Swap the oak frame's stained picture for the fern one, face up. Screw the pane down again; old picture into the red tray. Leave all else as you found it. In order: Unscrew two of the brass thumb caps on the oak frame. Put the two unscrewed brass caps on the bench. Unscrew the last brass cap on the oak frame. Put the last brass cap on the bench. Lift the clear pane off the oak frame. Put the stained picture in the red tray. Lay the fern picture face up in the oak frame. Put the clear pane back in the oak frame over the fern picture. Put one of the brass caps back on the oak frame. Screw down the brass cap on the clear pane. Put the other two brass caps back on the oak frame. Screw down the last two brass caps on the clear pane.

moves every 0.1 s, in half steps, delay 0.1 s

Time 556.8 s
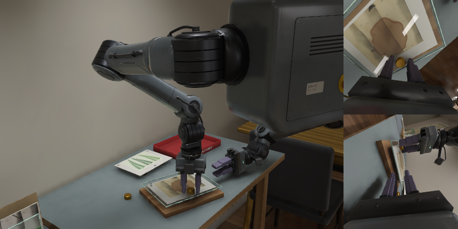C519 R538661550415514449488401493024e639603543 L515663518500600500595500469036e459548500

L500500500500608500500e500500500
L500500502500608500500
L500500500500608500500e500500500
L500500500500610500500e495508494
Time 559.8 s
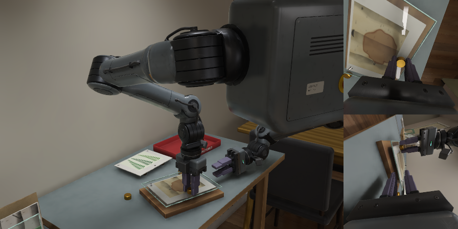C519 R538661550415514449488401493024e639603543 L515663518500600499580500439025e455558494

L500498502500390500500
L500498502500390500500
L500498502500390500500
L500498502500390500500
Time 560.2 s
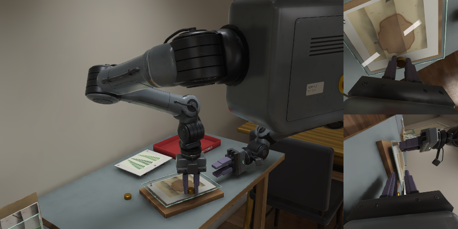C519 R538661550415514449488401493024e639603543 L515663518500600500598500518025e454563490

L500498502500392500500e499518488
L500498502500392500500e500496502
L500498502500390500500
L500498502500390500500e500498502
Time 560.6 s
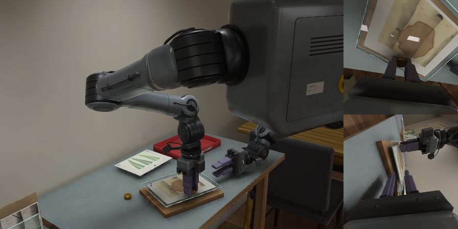C519 R538661550415514449488401493024e639603543 L515663518500600500553500585025e454567488

L500498502500390500500e500494504
L500498502500390500500e502500502
L500498502500390500500e500494504
L500498502500390500500
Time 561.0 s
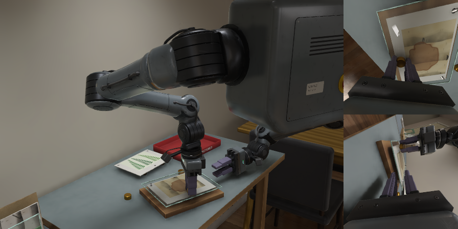C519 R538661550415514449488401493024e639603543 L515663518500600500472500596025e454567488

L500498502500392500500e500502498
L500498502500392500500e500498502
L500498502500390500500
L500498502500390500500
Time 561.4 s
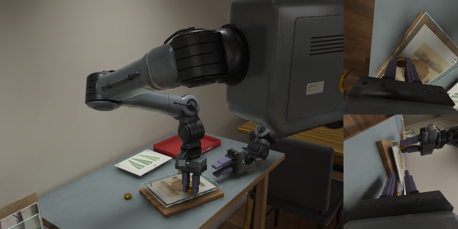C519 R538661550415514449488401493024e639603543 L515663518500600500410500544025e454567488

L500498502500398500511e499516488
L500498502500436500500
L500498502500478500500
hold
